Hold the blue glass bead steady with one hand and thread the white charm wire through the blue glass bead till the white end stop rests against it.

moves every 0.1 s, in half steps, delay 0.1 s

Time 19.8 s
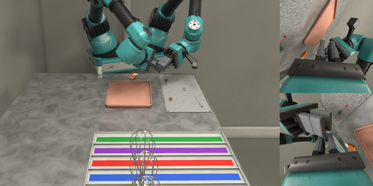C524 R517613592555546570463588471012 L523614582429543445479411459013

L502502486492532490500
L504502487493530493500
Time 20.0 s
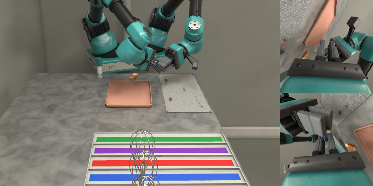C524 R517613592555546570463588471012 L523614580424543451473411464013

L501500492497518495500
L500500498498506498500
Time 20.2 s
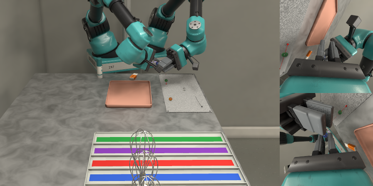C524 R517613592555546570463588471012 L523614579421544459466411470013

hold
L500502500500500500487
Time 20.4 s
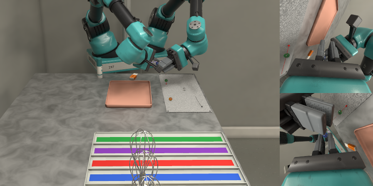C524 R517613592555546570463588471012 L523614579420545461464411471013

hold
L500500500
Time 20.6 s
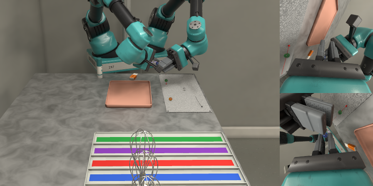C524 R517613592555546570463588471012 L523614579420545461464411471008

hold
hold
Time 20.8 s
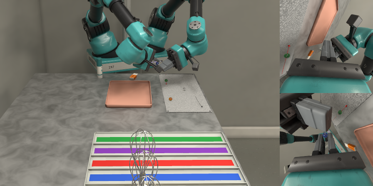C524 R517613592555546570463588471012 L523614579420545461464411471000

L499500504
L496498510
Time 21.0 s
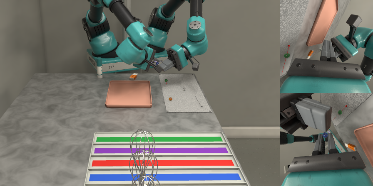C524 R517613592555546570463588471012 L523614579420545461464411471000

L494498513
L494498513
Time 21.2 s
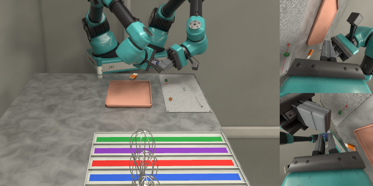C524 R517613592555546570463588471012 L523613580420545461464411471000

L496500511
L497498508
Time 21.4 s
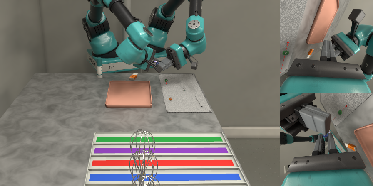C524 R517613592555546570463588471012 L522613581420545461464411471000

L497500506
L497500506
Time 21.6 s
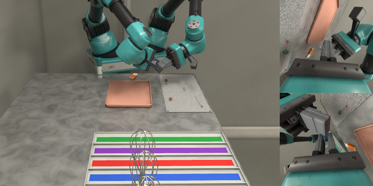C524 R517613592555546570463588471012 L522613582420545461464411471000

hold
hold
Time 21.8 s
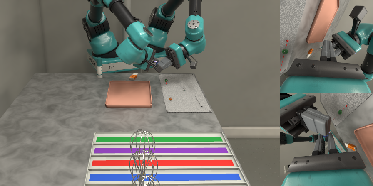C524 R517613592555546570463588471012 L522613583420545460464411471000

hold
hold
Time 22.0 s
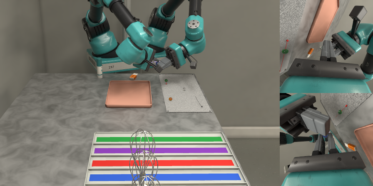C524 R517613592555546570463588471012 L522613583420545460464411471000

hold
L505498497
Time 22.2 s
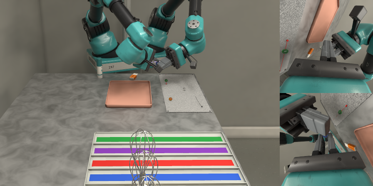C524 R517613592555546570463588471012 L522613583420545461464411471000

R502500498500502502500 L513496494
R506502499501506508500 L538492503
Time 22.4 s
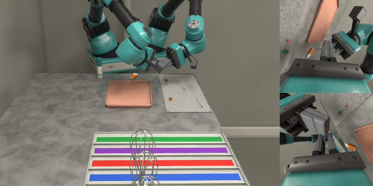C524 R517613592555546570463588471012 L522613582420545461464411471000

R510500502502510514500 L562488517500500500528
R516500503502514523500 L584484529
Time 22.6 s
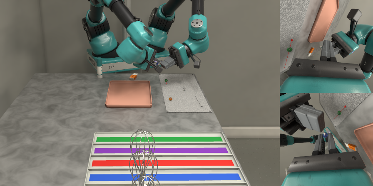C524 R517614592555548568458587473012 L527612583420545461464411471000

R520502503503518531500 L593482537
R522504504502520533500 L599480540
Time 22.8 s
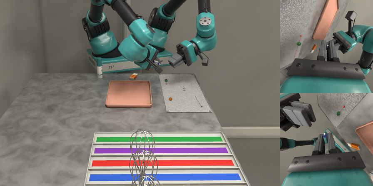C524 R519614592554553566449582476012 L537610586420545460464411471013

R522502502503520531500 L595482539
R522500502503520531500 L597482539
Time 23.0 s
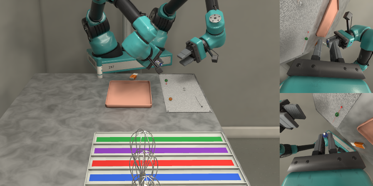C524 R522614593552558562437576482012 L548608591420545460464411471028

R522502504502520533500 L593482537
R520502503502520533500 L578484532
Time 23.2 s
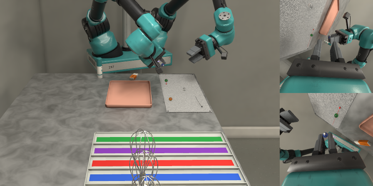C524 R524614593549564559427568488012 L558606595420545461464411471028

R520502503503520531500 L559488522
R520502503501520531500 L532494512
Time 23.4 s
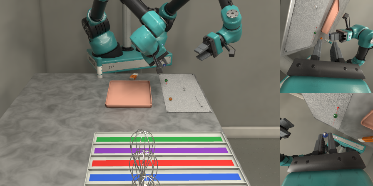C524 R526614593546569556419558494012 L566604598420545461464411471028

R522504504502518533500
R526514503502520533500
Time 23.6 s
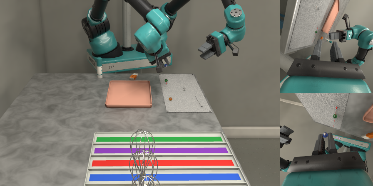C524 R528615594541574553412548501012 L569604599420545461464411471028

R528526503503520531500
R530530503503520531500 L500500500
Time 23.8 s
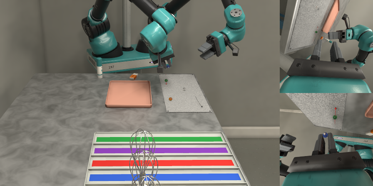C524 R531616594536578551407537508012 L569604599420545461464411471028

R534536502502520533500
R537538496501518531500
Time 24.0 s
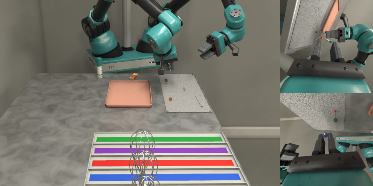C524 R535620594530582550405525516012 L569604599420545461464411471028

R541540489501518529500
R544540479501516527500
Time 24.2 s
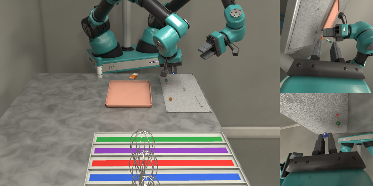C524 R539624594523584548404514523012 L569604599420545461464411471028

R543540475502514523500
R537538476502508513500
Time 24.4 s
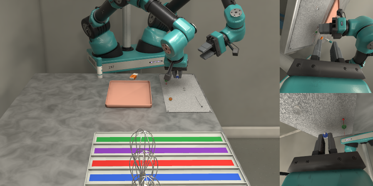C524 R544629591518586548404504529012 L569604599420545461464411471028

R526530480499504504500
R515522484
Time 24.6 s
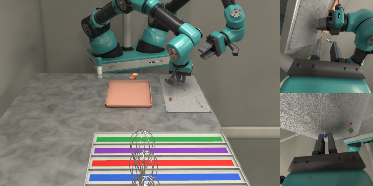C524 R547632588516586548405500531012 L569604599420545461464411471028

R508514491500500500500
R505508495
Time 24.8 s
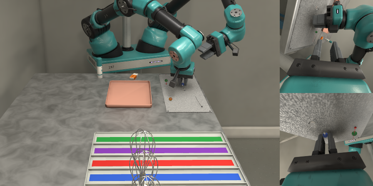C524 R549635587516587547405500532012 L569604599420545461464411471028

R502504498500500500511
R500502498
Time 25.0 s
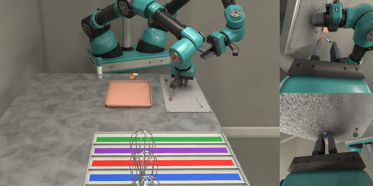C524 R549635587516586548405500531012 L569604599420545461464411471028

R500502500
hold
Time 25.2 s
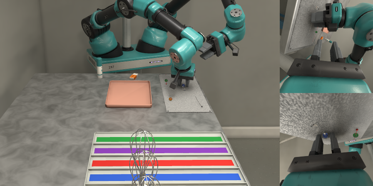C524 R549636586516587548405500532023 L569604599420545461464411471028

hold
hold
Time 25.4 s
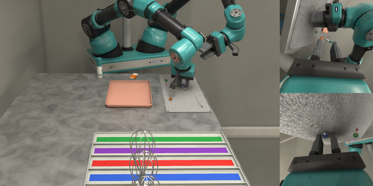C524 R549636587516587548405500532023 L569604599420545461464411471028

hold
hold
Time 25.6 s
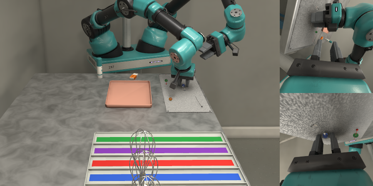C524 R549636587516587548405500532023 L569604599420545461464411471028

hold
hold
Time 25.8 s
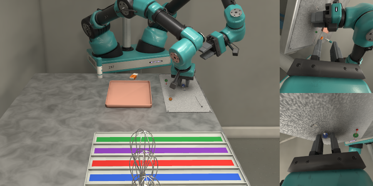C524 R549636587516587548405500532023 L569604599420545461464411471028

R500486500
R500468500
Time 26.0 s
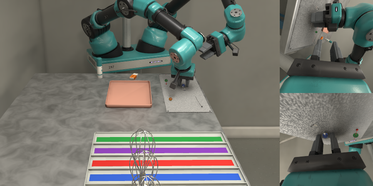C524 R549635587516587548405500532023 L569604599420545461464411471028

R500444500
R500428500500498500500
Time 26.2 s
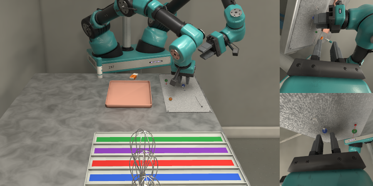C524 R549631587516587548405500532023 L569604599420545461464411471028

R500422502
R500424502
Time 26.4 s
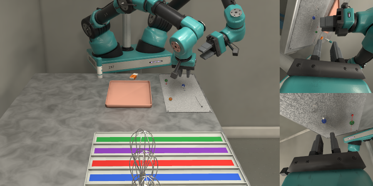C524 R549622587515587547405500531023 L569604599420545461464411471028

R500440502
R500458500
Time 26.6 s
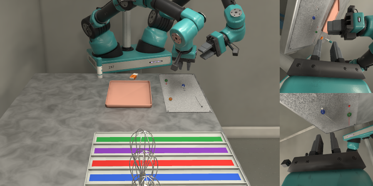C524 R549614587516587547405500531023 L569604599420545461464411471028

R500482500
R500494500
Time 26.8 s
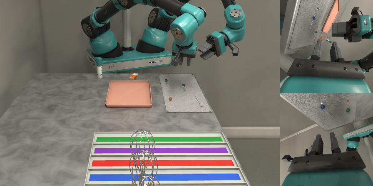C524 R549611587515587547405500531023 L569604599420545461464411471028

hold
hold
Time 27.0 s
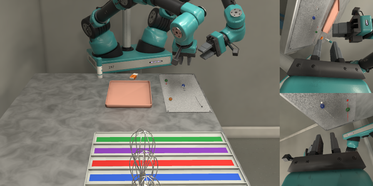C524 R549610587515587548405500531023 L569604599420545461464411471028

hold
hold
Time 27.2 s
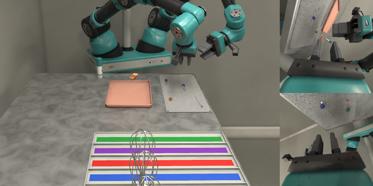C524 R549610587515587548405500531023 L569604599420545461464411471028

hold
hold
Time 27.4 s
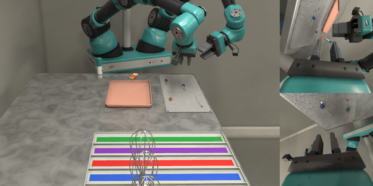C524 R549610587515587548405500531023 L569604599420545461464411471028

hold
hold
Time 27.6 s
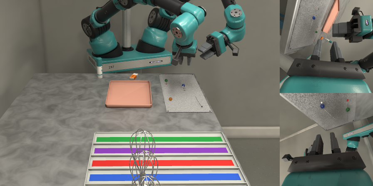C524 R549610587515587548405500531023 L569604599420545461464411471028

done
